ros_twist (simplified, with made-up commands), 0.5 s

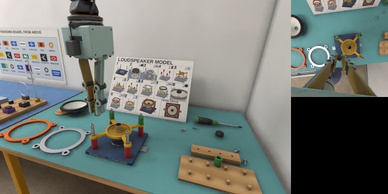R 500 -274 159, 3 0 -100, -26 -97 0, 18. Camera 95 -565 375, 89 27 -36, 30 -95 2

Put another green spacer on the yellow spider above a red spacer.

twist: {linear: {x: -0.048, y: 0.003, z: -0.014}, angular: {x: 0.00, y: 0.00, z: 0.00}}
gripper: {position: 0.012}
